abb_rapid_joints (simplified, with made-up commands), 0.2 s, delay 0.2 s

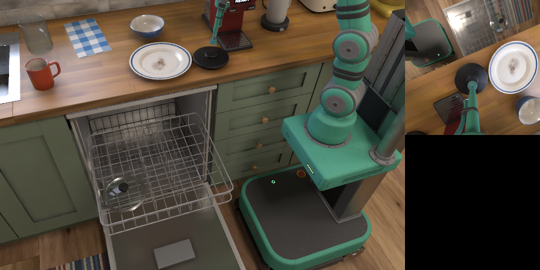R joints 54 7 5 96 -21 74 29, 367 -423 1003, 8 -11 -99, 97 -24 11, 40. Torso joints 459. Camera 821 703 1798, -24 -63 -74, -95 32 3
MoveAbsJ [54.0,7.0,5.4,96.4,-20.7,74.4,29.2], v10, fine, tool0;
g_MoveTo 40.0;
Set_torso [458.8];

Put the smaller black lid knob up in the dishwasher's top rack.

MoveAbsJ [54.0,8.3,8.2,98.1,-18.4,67.4,31.5], v150, fine, tool0;
g_MoveTo 0.0;
